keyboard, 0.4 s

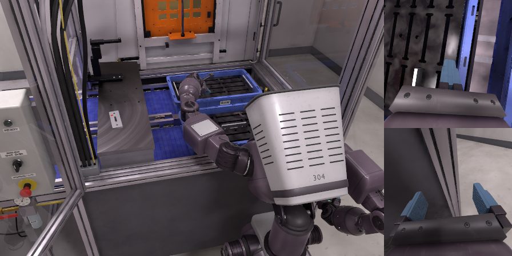R 738 1284 1107, 26 20 94, 96 0 -27, 94. L 114 1040 1759, 56 75 36, 23 28 -93, 0. Camera 1922, 1 60 80, 100 -1 0

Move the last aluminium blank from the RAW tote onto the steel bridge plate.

L> f25 s2
